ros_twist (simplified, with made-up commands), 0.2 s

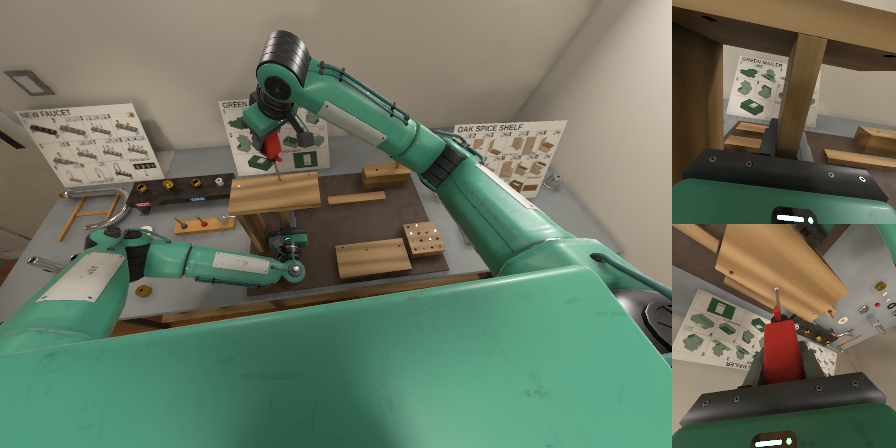R 595 90 415, 37 37 -85, -72 70 0, 42. L 559 85 153, 100 -1 4, -1 -100 -1, 18. Base. Head -9 58. Camera 123 -9 762, 52 -8 -85, -15 -99 0

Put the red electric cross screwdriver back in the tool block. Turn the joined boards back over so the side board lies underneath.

right_twist: {linear: {x: 0.009, y: -0.019, z: 0.098}, angular: {x: 0.00, y: -0.01, z: -0.08}}
right_gripper: {position: 0.032}
left_twist: {linear: {x: 0.002, y: 0.001, z: -0.001}, angular: {x: 0.00, y: 0.00, z: 0.00}}
left_gripper: {position: 0.000}
cmd_vel: {linear: {x: 0.000, y: 0.000}, angular: {z: 0.00}}
head: {pan: 0.00, tilt: 0.00}
